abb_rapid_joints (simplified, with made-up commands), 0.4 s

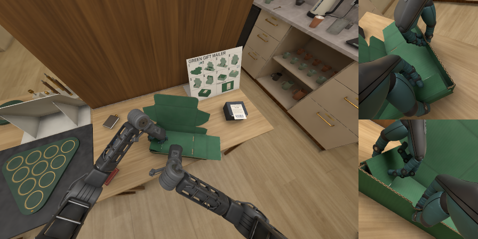R joints 11 9 -59 115 -25 -95 62, 389 27 837, 9 -2 -100, 99 -12 9, 0, tips 14 39 124, 17 51 124, 5 51 125, -12 51 122. L joints 27 23 -33 101 51 -98 -52, 467 134 846, 1 31 -95, 4 95 31, 40, tips 17 -18 125, 24 -65 124, 6 -80 125, -10 -41 62. Torso joints 357. Base. Head 0 60. Camera 227 0 1505, 50 0 -87, 0 -100 0
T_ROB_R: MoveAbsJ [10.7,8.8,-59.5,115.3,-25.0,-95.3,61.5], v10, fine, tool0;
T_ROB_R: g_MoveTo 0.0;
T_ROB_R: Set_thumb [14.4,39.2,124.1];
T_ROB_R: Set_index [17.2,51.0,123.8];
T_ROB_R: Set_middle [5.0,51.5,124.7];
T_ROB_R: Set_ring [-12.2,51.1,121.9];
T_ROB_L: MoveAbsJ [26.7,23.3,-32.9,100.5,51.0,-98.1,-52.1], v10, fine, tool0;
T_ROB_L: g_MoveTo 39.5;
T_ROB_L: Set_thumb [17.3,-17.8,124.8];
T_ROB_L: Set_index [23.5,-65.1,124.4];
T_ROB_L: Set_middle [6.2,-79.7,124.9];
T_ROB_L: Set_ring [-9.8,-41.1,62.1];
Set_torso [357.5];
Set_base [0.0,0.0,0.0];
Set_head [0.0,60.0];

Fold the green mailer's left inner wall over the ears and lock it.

T_ROB_R: MoveAbsJ [10.3,9.0,-59.6,114.3,-25.1,-94.3,62.3], v20, fine, tool0;
T_ROB_R: Set_thumb [19.2,70.8,107.8];
T_ROB_R: Set_index [19.8,35.9,116.5];
T_ROB_R: Set_middle [4.3,42.6,120.3];
T_ROB_R: Set_ring [-11.9,44.6,119.3];
T_ROB_L: MoveAbsJ [26.6,23.6,-33.1,100.6,50.5,-98.0,-52.2], v10, fine, tool0;
T_ROB_L: g_MoveTo 42.2;
T_ROB_L: Set_thumb [15.1,-17.1,124.8];
T_ROB_L: Set_index [23.6,-76.5,125.5];
T_ROB_L: Set_middle [6.2,-78.7,124.8];
T_ROB_L: Set_ring [-9.8,-40.1,65.3];
Set_base [0.0,-0.1,0.0];
Set_head [-0.1,60.0];
